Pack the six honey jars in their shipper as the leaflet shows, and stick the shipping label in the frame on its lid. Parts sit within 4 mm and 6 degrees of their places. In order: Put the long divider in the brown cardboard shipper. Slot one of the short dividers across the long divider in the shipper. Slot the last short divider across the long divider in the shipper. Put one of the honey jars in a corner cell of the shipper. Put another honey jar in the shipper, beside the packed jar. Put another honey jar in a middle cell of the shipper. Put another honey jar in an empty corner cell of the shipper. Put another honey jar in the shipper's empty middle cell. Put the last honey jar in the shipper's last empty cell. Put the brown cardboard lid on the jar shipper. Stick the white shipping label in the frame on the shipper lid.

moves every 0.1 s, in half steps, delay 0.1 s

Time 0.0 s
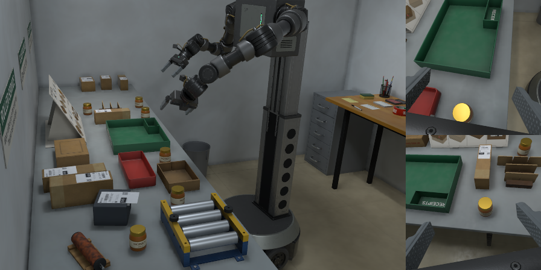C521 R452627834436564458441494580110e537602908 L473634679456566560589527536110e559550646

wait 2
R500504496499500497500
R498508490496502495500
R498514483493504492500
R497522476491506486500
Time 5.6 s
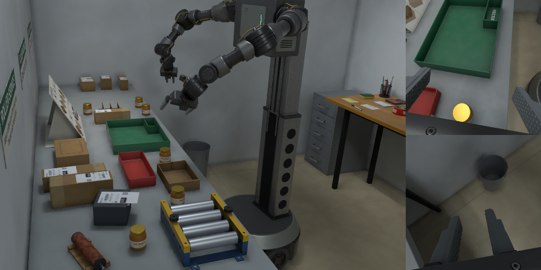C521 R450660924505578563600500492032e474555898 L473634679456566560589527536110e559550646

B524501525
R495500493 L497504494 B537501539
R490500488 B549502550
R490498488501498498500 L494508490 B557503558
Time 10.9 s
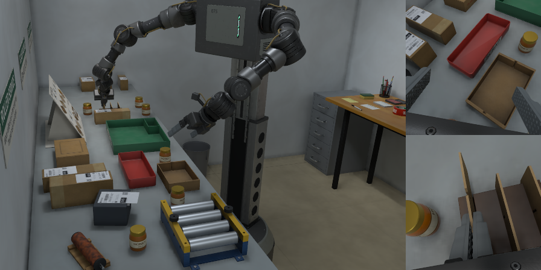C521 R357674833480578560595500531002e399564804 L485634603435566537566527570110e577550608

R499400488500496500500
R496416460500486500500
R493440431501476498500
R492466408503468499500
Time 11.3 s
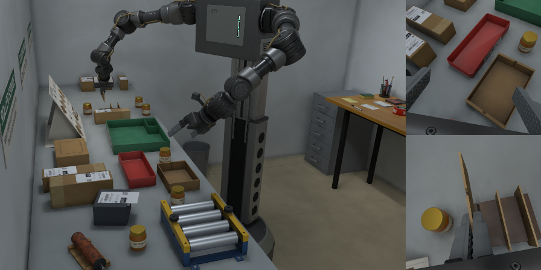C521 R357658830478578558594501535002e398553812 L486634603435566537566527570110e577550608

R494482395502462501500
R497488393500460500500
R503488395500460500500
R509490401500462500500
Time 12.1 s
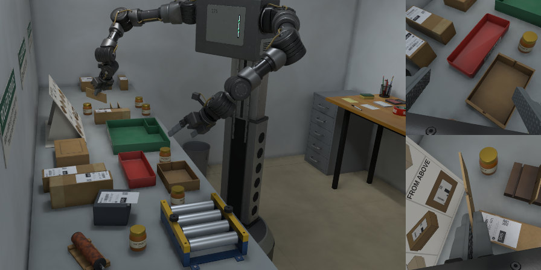C521 R359650786449577538560500580002e394550801 L486634603435566537566527570110e577550608

R535494408500460500500e493498458
R541494409500460500500
R545494409498462499500
R549496410498462499500
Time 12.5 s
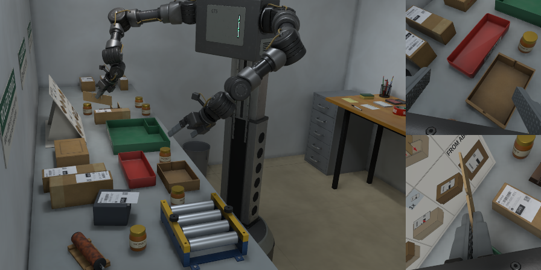C521 R367649767441577522534500594002e393551792 L486634603435566537566527570110e577550608

R551498411500460500500
R557498412500460500500
R559496413500462500500e500508439
R563498413500462500500e502510436
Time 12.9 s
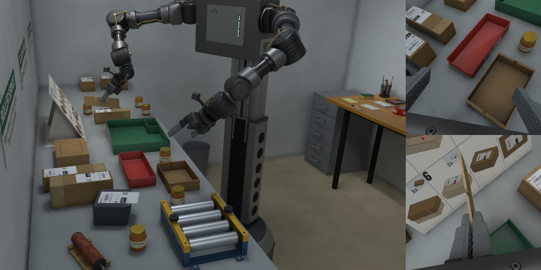C521 R377648751437578506510500600002e393553784 L486634603435566537566527570110e577550608

R564498416500462500500e506510436
R568500418500462500500e508514437
R570500417500462500500e509516435
R572500418500460500500e514514438
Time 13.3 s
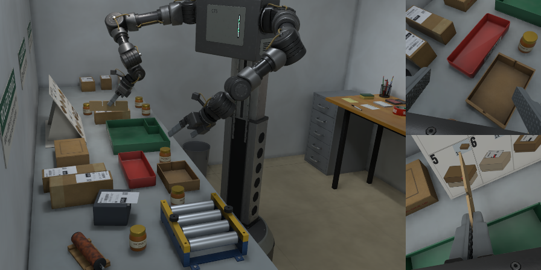C521 R390648733438578489482500598002e394555770 L486634602435566537566527570110e577550608

R575500417500460500500e514512438
R578500419500460500500e515512440
R578502419499462497500e521510448
R578502419498462499500e519508451
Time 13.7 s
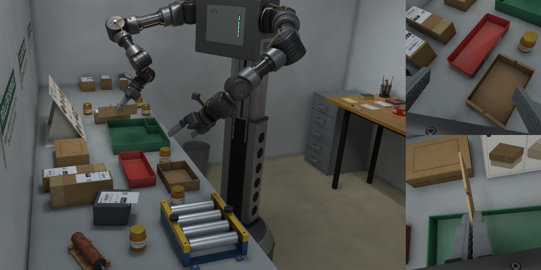C521 R405648715443578472455499589002e397558757 L486634603435566537566527570110e577550608

R577502421500460500500
R582502421500460500500
R582504421500460500500
R582504421499460497500e519490456
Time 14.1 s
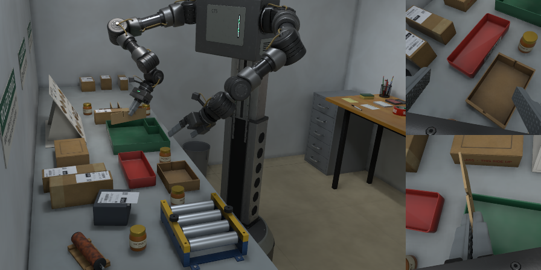C521 R424649696455578456429499571002e403560744 L486634603435566537566527570110e577550608

R580504420499460497500e520484454
R581504418498460499500e523488451
R578504419500460500500e520506465
R576504420500460500500
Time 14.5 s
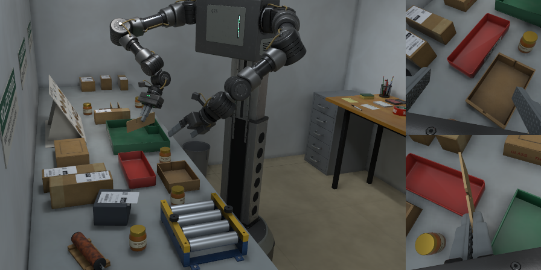C521 R438650682467578446414500551002e406558736 L486634602435566537566527570110e577550608

R574506419499460497500
R572506418498460499500e529506461
R569506419498460499500e527514469
R567508420500462500500e533512463
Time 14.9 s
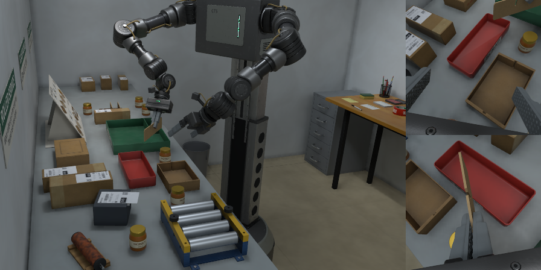C521 R454651665484578439403499525002e412560728 L486634603435566537566527570110e577550608

R561508421501464498500e536502456
R559508420501462498500e540498453
R556508419498462499500e545498453
R555508416498462499500
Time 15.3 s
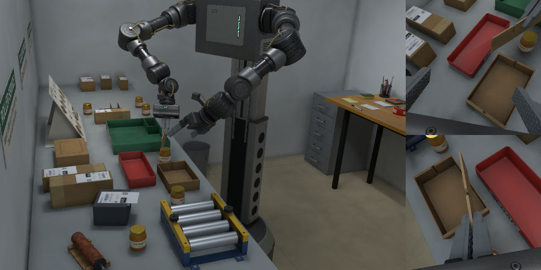C521 R467653648501578438400500498002e420561719 L486634603435566537566527570110e577550608

R553508419500462500500
R545508431500468500500
R531506449500476500500
R517504473500486500500
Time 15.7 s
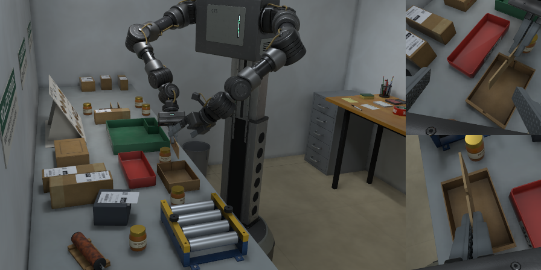C521 R479655630519578440405500470002e433562708 L486634602435566537566527570110e577550608

R505500491
hold
hold
hold
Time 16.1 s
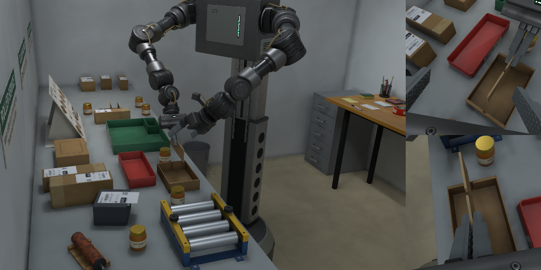C521 R481656628521578441406500466002e434562707 L486634603435566537566527570110e577550608

hold
R505522491
R507542483498498499500
R507560481e535560502
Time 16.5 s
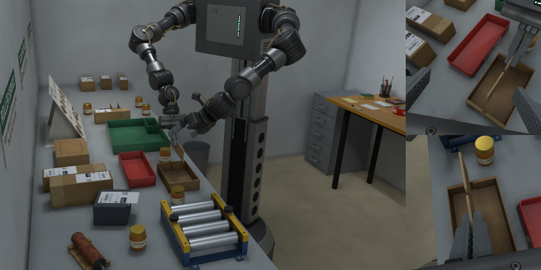C521 R481657627521578441406500466002e435563707 L486634602435566537566527570110e577550608

R504566484e537566506
R504560493e535556507
R501546498
R501532503
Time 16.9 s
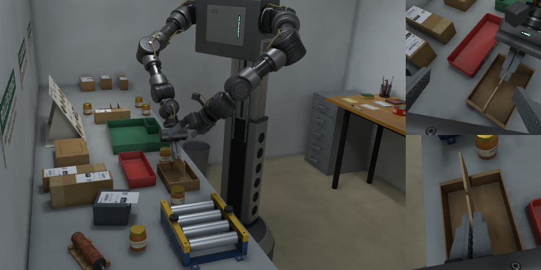C521 R482670624522578441406500465002e443575708 L486634602435566537566527570110e577550608

R501528503
R500524500
R500526500
R500530500e520532510
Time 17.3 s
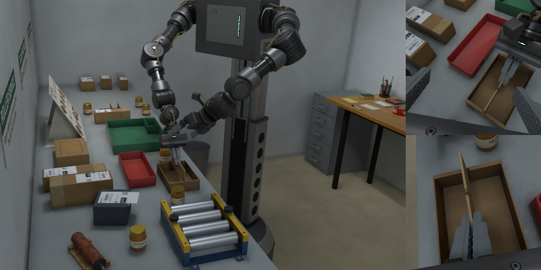C521 R482676624522577441406500465002e447581708 L486634603435566537566527570110e577550608

R499534502e523536512
R499532502
R500524500
R502516501
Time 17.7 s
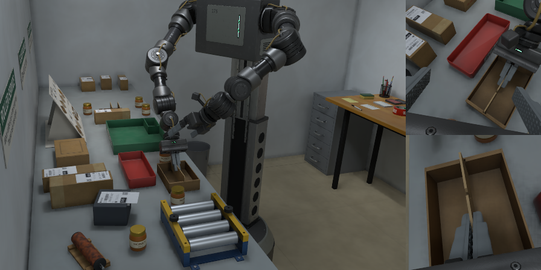C521 R482683624522577441406500465002e452587710 L486634603435566537566527570110e577550608

R500504500
hold
hold
R500504500500500500516
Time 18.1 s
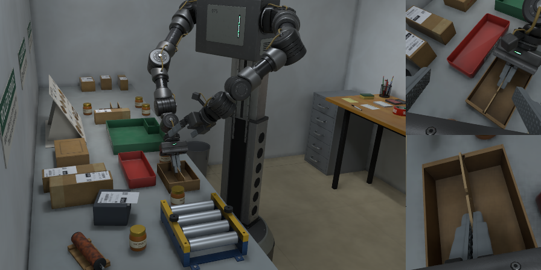C521 R482684624522577441406500465002e453588710 L486634603435566537566527570110e577550608

hold
hold
hold
hold
